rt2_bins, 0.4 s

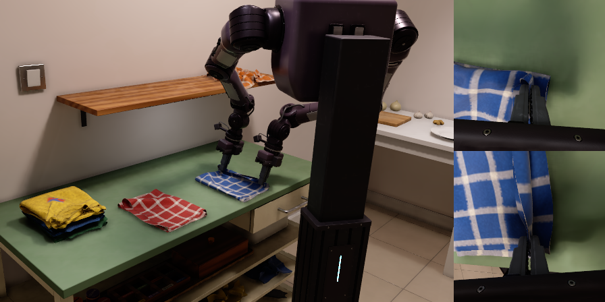R 385 44 811, -4 26 -97, 54 -81 -24, 3. L 545 158 814, 9 24 -97, 55 -82 -15, 2. Base. Camera -1141 593 1492, 91 -24 -33, -24 -97 4

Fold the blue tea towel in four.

0 129 125 127 128 128 128 213 131 125 126 125 126 128 226 128 128 128
